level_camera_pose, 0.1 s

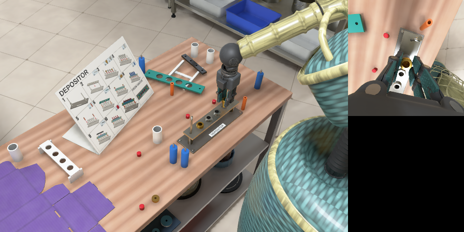R 231 986 1052, 4 100 6, 71 1 -70, 26. Base. Camera 1106, 1 72 69, 100 -2 0
R558746513504600506571501430026 B500500500

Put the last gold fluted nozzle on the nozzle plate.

R558749513505600507571501430001
